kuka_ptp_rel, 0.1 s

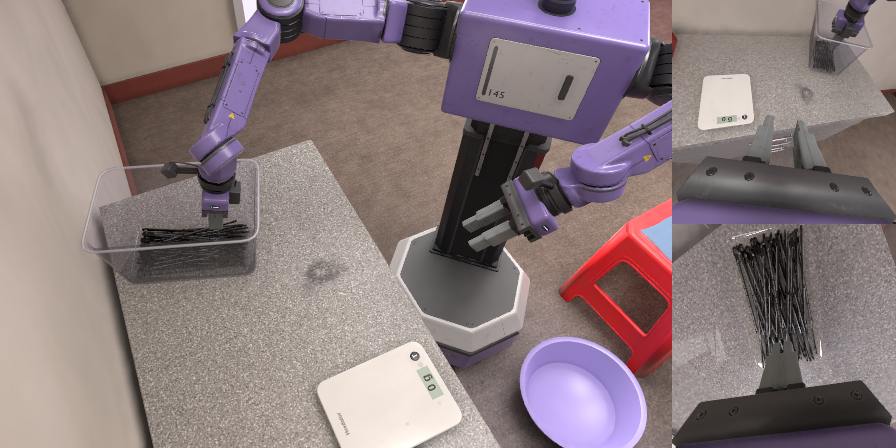R joints 116 72 50 84 63 87 50, 523 -534 948, 8 -18 -98, -90 -43 0, 3. L joints 147 20 36 119 28 -7 105, 482 -30 1091, 34 -69 -64, -90 -44 0, 30. Torso joints 780. Camera 1041 -69 1792, -57 -22 -80, -35 94 -1

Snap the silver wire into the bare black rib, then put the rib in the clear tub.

R: PTP_REL {A1 -1.22, A2 -0.37, A3 0.10, A4 -0.75, A5 1.43, A6 -1.06, A7 -0.07}
R: GRIP(0.0)
